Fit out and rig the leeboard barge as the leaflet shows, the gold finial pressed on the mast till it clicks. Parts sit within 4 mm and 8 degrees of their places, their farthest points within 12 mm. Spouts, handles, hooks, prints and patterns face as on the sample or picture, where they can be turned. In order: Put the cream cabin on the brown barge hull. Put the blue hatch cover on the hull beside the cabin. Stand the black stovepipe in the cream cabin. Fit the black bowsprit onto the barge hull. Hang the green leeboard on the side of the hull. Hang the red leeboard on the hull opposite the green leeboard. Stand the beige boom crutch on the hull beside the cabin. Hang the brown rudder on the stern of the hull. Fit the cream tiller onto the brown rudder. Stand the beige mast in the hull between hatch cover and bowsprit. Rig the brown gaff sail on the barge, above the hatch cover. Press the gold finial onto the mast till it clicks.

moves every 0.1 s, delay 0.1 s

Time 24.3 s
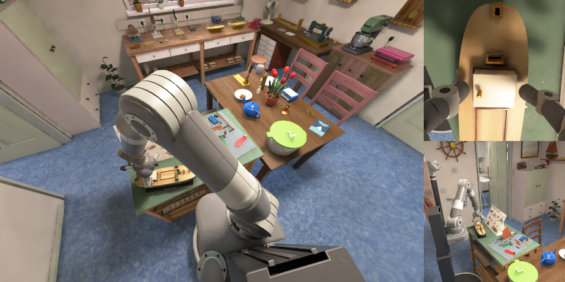C555 R421687326492600502483496598061t500457675i530623658m500541678r470624657e483542298

R515464520500505501500t500502500i500502498m500498500r500501500
R520461528499506502500t500506500i500501499m500491499r500498502
R524460533499508502500t500500501i500503497m500502501r500500499
R525460535499508501500i500505496
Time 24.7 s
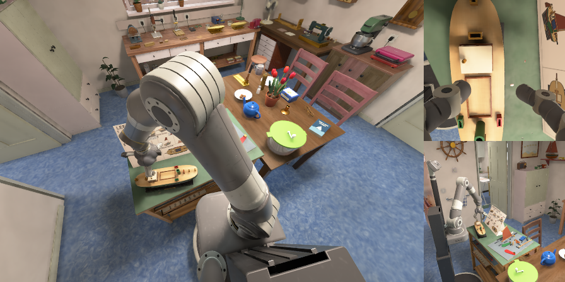C555 R428671336490599503491496600053t500460675i530621660m500536677r470624658e495535297

R525461535499508501500r500503497
R526464537500509502500t500499500i500504496
R528468539500509502500i500501499
R530475542500510502500
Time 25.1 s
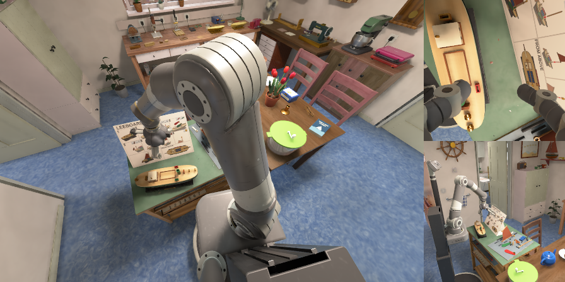C555 R440654352487599504504497600057t500459676i530625657m500539678r470621660e508529296

R532481544500511503500r500505496
R532486546500511503500
R534490547500511502500r500503497
R534496546501511502500
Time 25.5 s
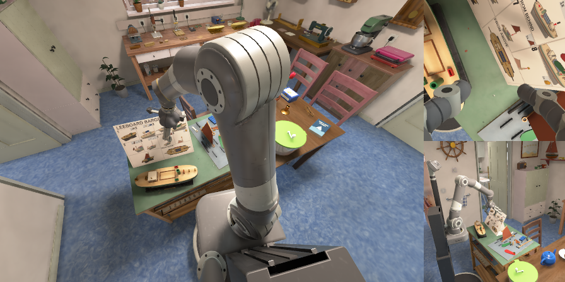C555 R454646372483598506521498598057t500459676i530625657m500539678r470625657e514527298

R534499547501511503500r500499500
R534500547501511503500
R535500547501511503500
R534500547501511503500r500501500
